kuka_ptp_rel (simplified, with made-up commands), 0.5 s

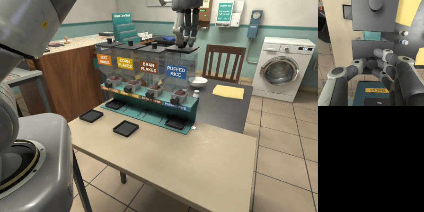R joints -14 38 33 62 -51 103 -27, 612 342 396, 0 0 -100, 80 60 0, 19, tips 0 -21 176, 30 15 177, 0 22 179, -30 14 177. Torso joints 756. Base. Camera 224 -300 512, 35 80 -48, 91 -40 0

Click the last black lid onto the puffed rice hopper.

PTP_REL {A1 1.46, A2 -0.71, A3 0.76, A4 4.30, A5 2.26, A6 -5.56, A7 3.07}
GRIP(4.0)
SET_thumb({thumb_x 0.0, thumb_y 1.2, thumb_z -0.7})
SET_index({index_x 0.0, index_y -0.4, index_z -1.1})
SET_middle({middle_x 0.0, middle_y -2.1, middle_z -1.1})
SET_ring({ring_x 0.0, ring_y 1.3, ring_z 0.4})
